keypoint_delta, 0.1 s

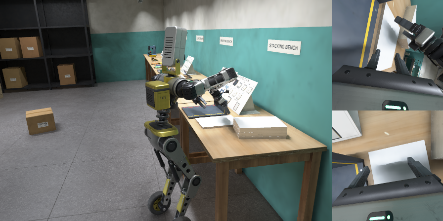R 439 618 1905, 50 86 4, 15 -4 -99, 106. L 289 599 2006, 55 50 -67, 9 -83 -55, 41. Base. Camera 700, -1 30 95, 100 4 0

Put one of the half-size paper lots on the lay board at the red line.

R465501513499504492499496493 L500500500 B500500500
